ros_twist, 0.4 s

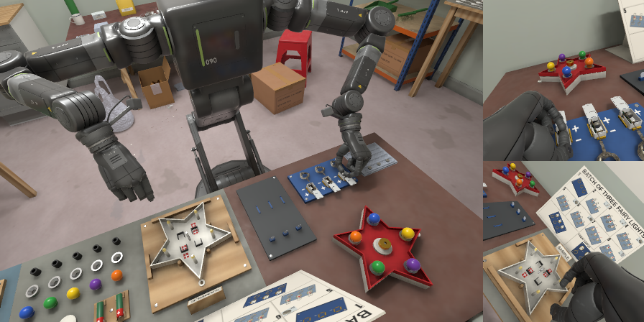R 397 -328 952, 0 0 -100, 94 34 0, 17, tips 15 24 124, 15 69 125, 7 43 74, -10 40 66, -21 39 60. L 470 225 803, 20 -42 -89, -98 -13 -16, 0, tips 18 -38 107, 19 -54 108, 6 -43 69, -10 -41 61, -21 -40 55. Base. Camera 817 -205 1420, -65 20 -74, 37 93 -8

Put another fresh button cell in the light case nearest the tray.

right_twist: {linear: {x: 0.000, y: 0.000, z: 0.000}, angular: {x: 0.00, y: 0.00, z: 0.00}}
right_gripper: {position: 0.017}
right_thumb: {thumb_x: 0.000, thumb_y: 0.000, thumb_z: 0.000}
right_index: {index_x: 0.000, index_y: 0.000, index_z: 0.000}
right_middle: {middle_x: 0.000, middle_y: 0.000, middle_z: 0.000}
right_ring: {ring_x: 0.000, ring_y: 0.000, ring_z: 0.000}
right_little: {little_x: 0.000, little_y: 0.000, little_z: 0.000}
left_twist: {linear: {x: 0.000, y: 0.000, z: 0.000}, angular: {x: 0.00, y: 0.00, z: 0.00}}
left_gripper: {position: 0.000}
left_thumb: {thumb_x: 0.000, thumb_y: 0.010, thumb_z: 0.003}
left_index: {index_x: 0.000, index_y: -0.012, index_z: 0.004}
left_middle: {middle_x: 0.000, middle_y: 0.000, middle_z: 0.002}
left_ring: {ring_x: 0.000, ring_y: 0.000, ring_z: 0.005}
left_little: {little_x: 0.000, little_y: 0.000, little_z: 0.000}
cmd_vel: {linear: {x: 0.000, y: 0.000}, angular: {z: 0.000}}
